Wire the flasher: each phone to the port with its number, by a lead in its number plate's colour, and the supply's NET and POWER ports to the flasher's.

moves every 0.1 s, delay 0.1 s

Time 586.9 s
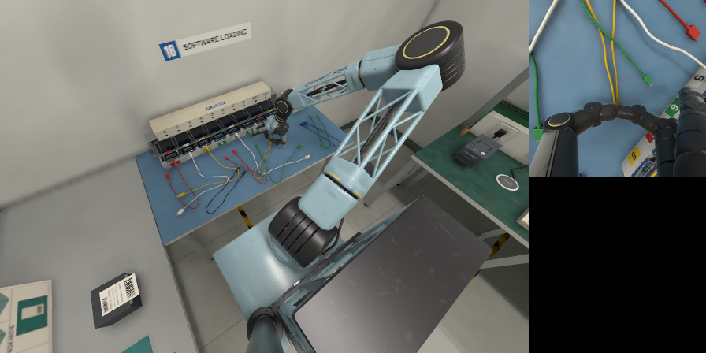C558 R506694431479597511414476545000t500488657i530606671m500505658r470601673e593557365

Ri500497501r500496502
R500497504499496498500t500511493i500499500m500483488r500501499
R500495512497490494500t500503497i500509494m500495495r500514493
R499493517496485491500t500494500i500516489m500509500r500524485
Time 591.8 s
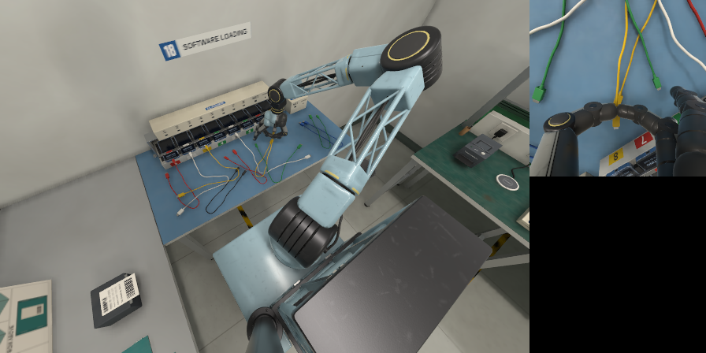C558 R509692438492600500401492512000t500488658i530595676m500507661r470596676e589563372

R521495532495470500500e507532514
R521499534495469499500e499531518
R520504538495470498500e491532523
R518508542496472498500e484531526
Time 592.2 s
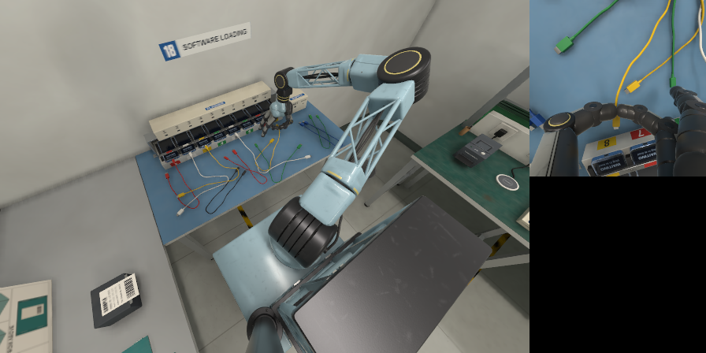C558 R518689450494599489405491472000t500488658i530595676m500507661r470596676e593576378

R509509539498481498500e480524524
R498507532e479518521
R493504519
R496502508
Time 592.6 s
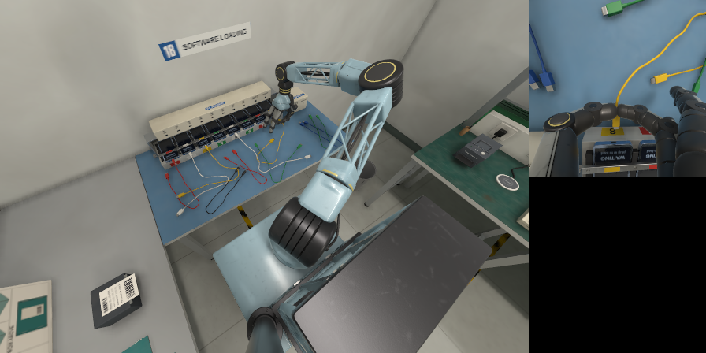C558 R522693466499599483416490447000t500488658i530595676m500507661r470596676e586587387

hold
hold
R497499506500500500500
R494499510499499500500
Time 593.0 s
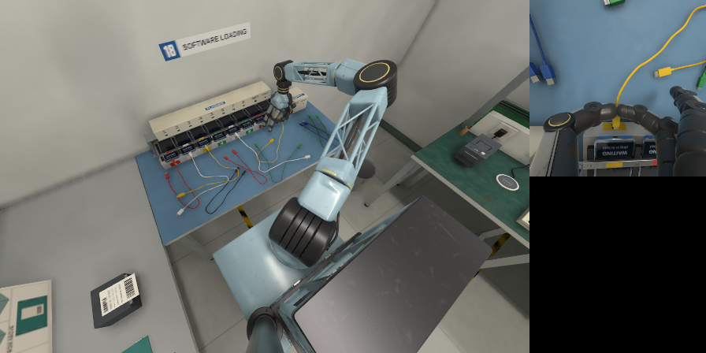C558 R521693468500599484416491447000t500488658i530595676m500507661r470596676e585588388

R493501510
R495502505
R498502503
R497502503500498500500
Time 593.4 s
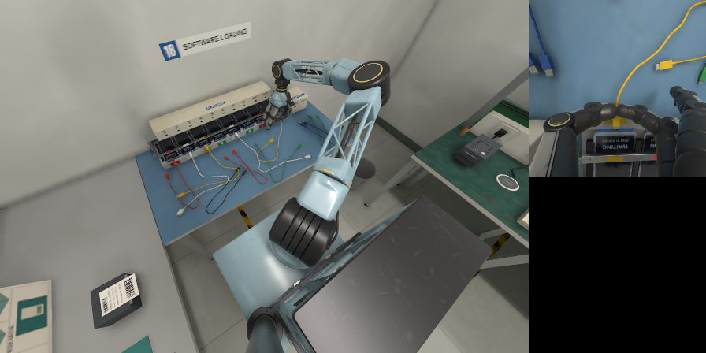C558 R519693471500599483416491447000t500488658i530595676m500507661r470596676e581590391

R497501504500496500500
R496499504501494500500
R496498504501493500500
R495498505500493500500
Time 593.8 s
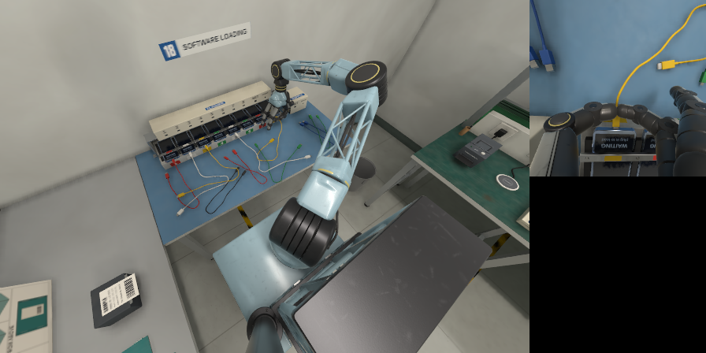C558 R518694472501599483419491443000t500488658i530595676m500507661r470596676e580591392

R494499506500494500500
R493499506500496501500
R493499505501497501500
R494499504
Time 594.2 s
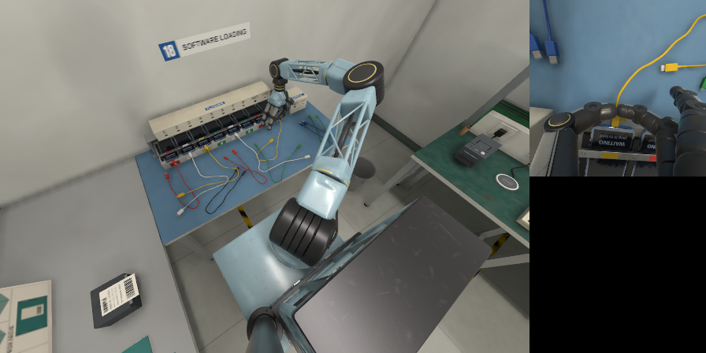C558 R517694474502598483423490436000t500487659i530595676m500507661r470596676e578591393

hold
hold
R495499502
R496499500500499500500e500503501
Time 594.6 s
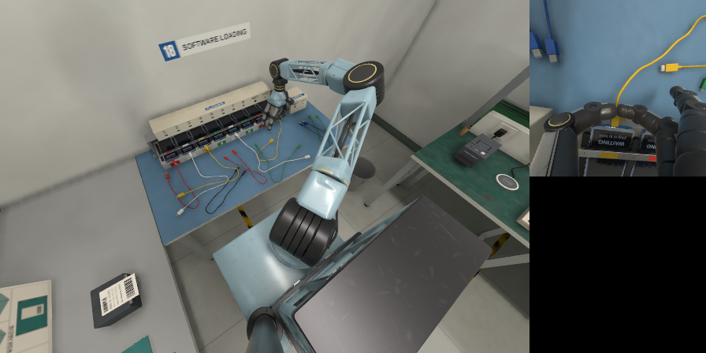C558 R517694474502599483424490436000t500487659i530595676m500507661r470596676e578591393

R497499499
R499499498
hold
hold
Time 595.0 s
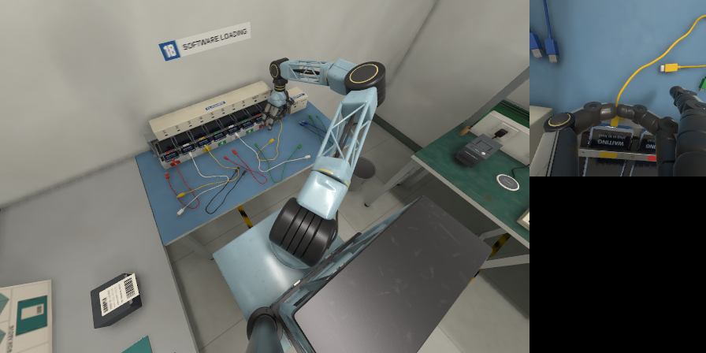C558 R518693473502599484424491436000t500487659i530595676m500507661r470596676e579591393

hold
Rt500514490i500503499m500479484r500502499
Rt500506495i500513493m500491492r500513493
Rt500497498i500526484m500505497r500517490
Rt500493500i500521487m500511499r500523485
Rt500493500i500515489m500512500r500519486
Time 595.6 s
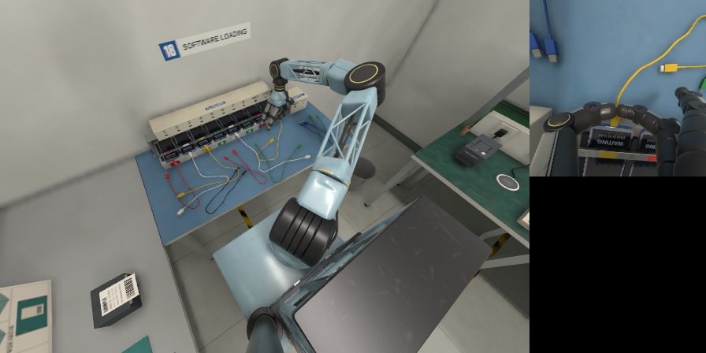C558 R518693473502599483424491436000t500487658i530606670m500507660r470606671e579591393

R500500499i500509493m500508501
Rm500503501
Rt500499500
hold
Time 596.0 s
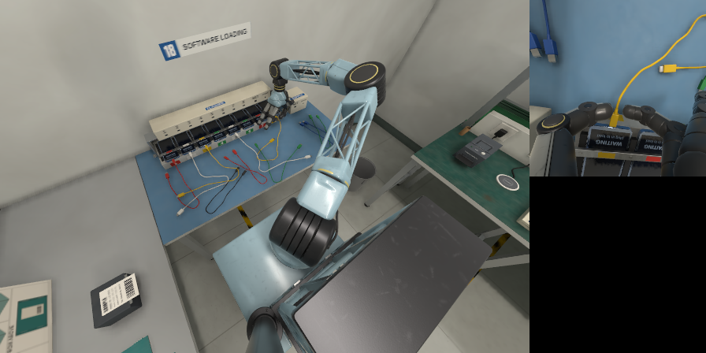C558 R517693473502599483424490435015t500480658i530625657m500518660r470624658e579591393

hold
R502488498t500498500m500502500
R503477493500502500500
R501477479500511502500
R496487467501521504500e527482477
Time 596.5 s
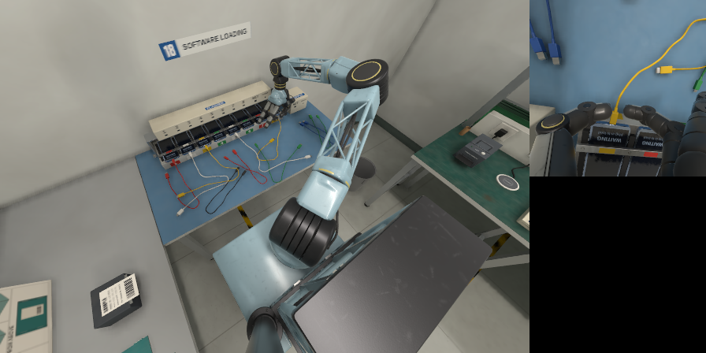C558 R518689471502599483424491436017t500479658i530625657m500519660r470624658e580588391

R495497464501528506500e532485474
R493501467502531507500e529485474
R491504470502532507500e525484474
R489505472503533506500e520482475
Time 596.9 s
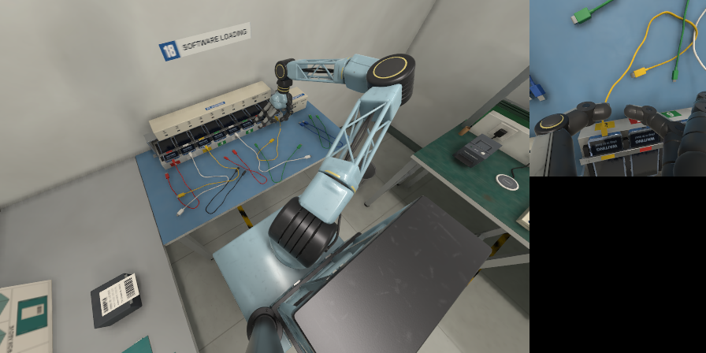C558 R516686458490599488407486467019t500478658i530625657m500520660r470624658e591580381

R486506473503533506500
R483507474504531506500
R481508475504527505500
R481507478504521504500e492476491
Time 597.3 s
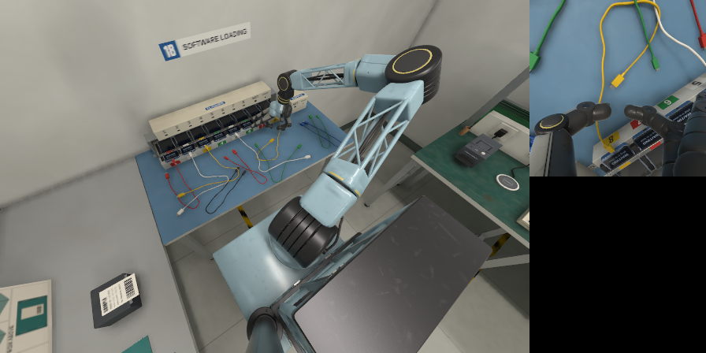C558 R510689447480598500403480511019t500478658i530625657m500520660r470624658e596570372

R487504487502512502500e495487496
Re499497499
R500500500
hold
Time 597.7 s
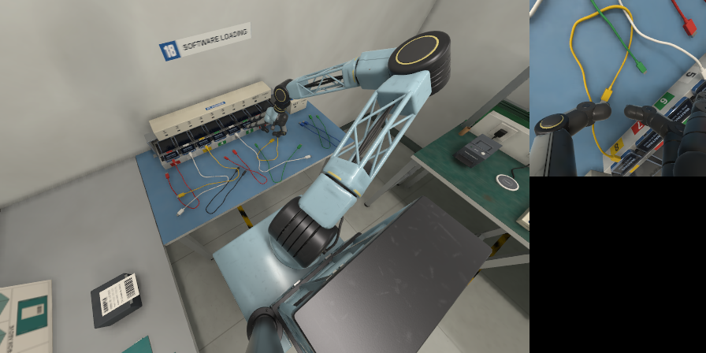C558 R505691442478597508407477530019t500478658i530625657m500520660r470624658e593563369

R499502499
R497509494500501501500
R494517489500503501500
R493522487500503500500
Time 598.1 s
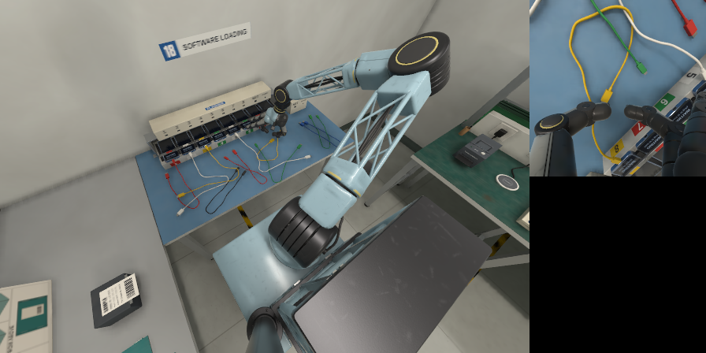C558 R504692441477597508408476530019t500478658i530625657m500520660r470624658e594564370

R494523489500502500500
R496520493e496506507
R499516496e498508506
R500513499e500507505
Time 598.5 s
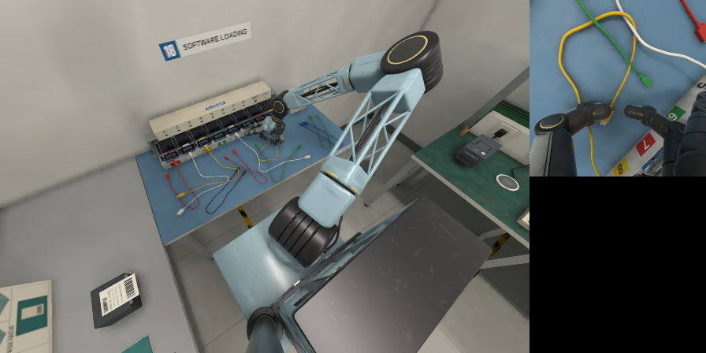C558 R502701436477597508409476533019t500478658i530625657m500520660r470624658e591565373

R499511499e498505505
R500507500e498504504
Re500503502
Rt500504501m500496500
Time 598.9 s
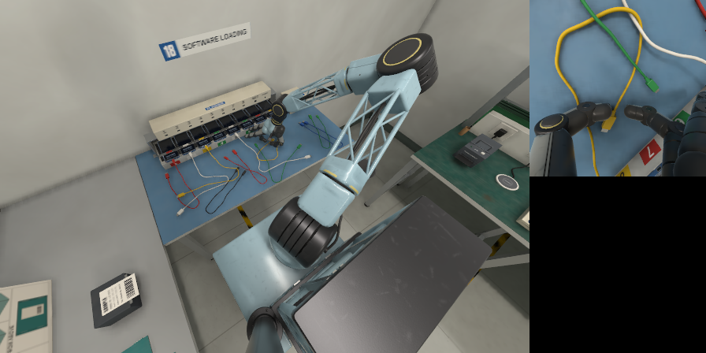C558 R502705436478597508409477533018t500479657i530625657m500520660r470624658e590566375

Rt500505501m500495500
Rt500505501m500495500
Rm500495500
Rt500504501m500495500
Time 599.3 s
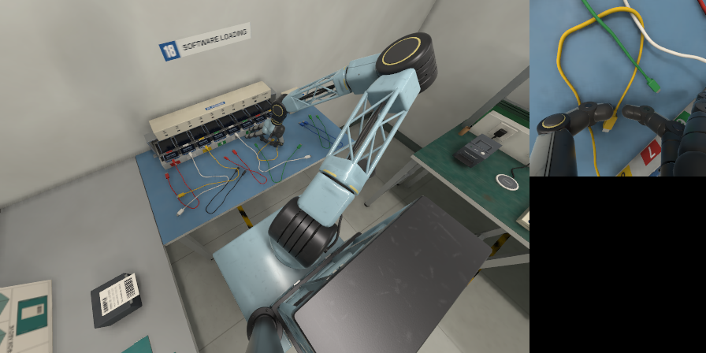C558 R502705436479597508408477533011t500481657i530625657m500516660r470624658e589566375

Rm500495500
Rt500504500m500495499
Rt500505500m500495500
R498504500m500495500
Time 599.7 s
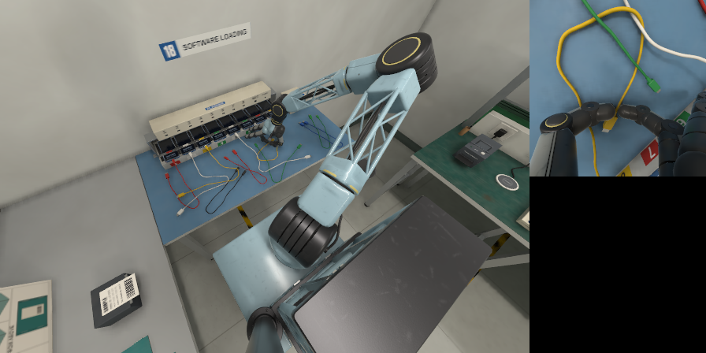C558 R502705436479597508408477533003t500484658i530625657m500510660r470624658e589566375

Rt500505500m500495500
Rt500499500m500497499
Rt500506497i500498502m500491494r500499501
Rt500511493i500495505m500482488r500495504
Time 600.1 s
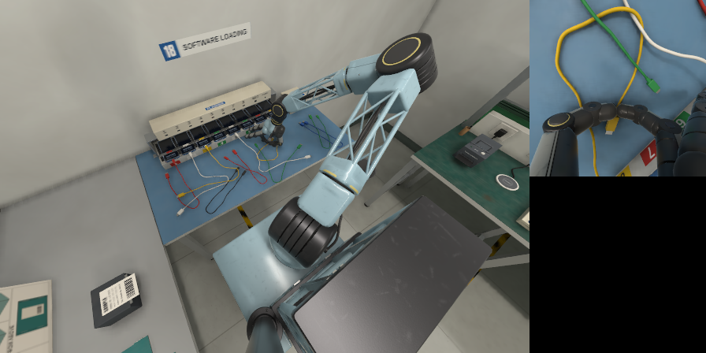C558 R502705436478597508409477533000t500487658i530625657m500507661r470624658e589566375

Rt500515491i500491508m500477484r500491507
R499502500i500491507r500492507
R499500500i500492506r500492506
R499494500i500492506r500492506
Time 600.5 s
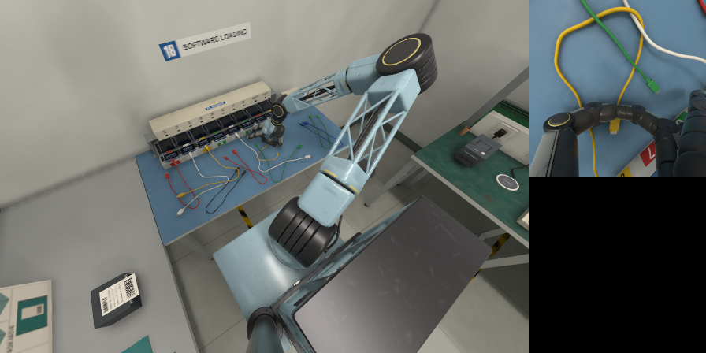C558 R502705436478597508409477533000t500488656i530617664m500504658r470617664e590566375

R500484500i500492505r500492505e504493492
R500477500i500492505r500492505e505490489
R500475500t500514492r500493504e504489489
R500481500i500494504r500493504e503491492
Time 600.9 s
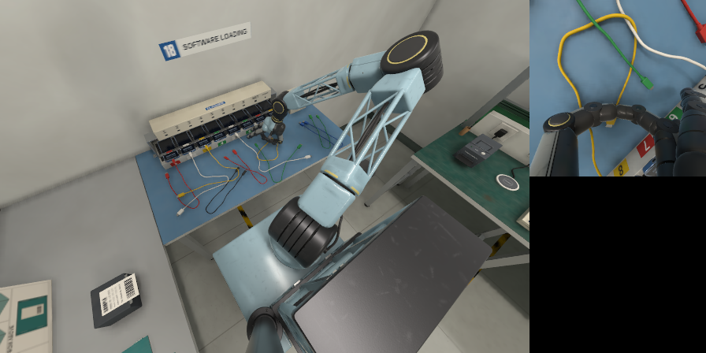C558 R502700436477597508409476533000t500488657i530607670m500504659r470607670e591564372

R499490500i500494503r500494503e502496496
Rm500480486r500495503e501500499
Ri500498501r500496502
Rt500510494i500493503m500485489r500492504
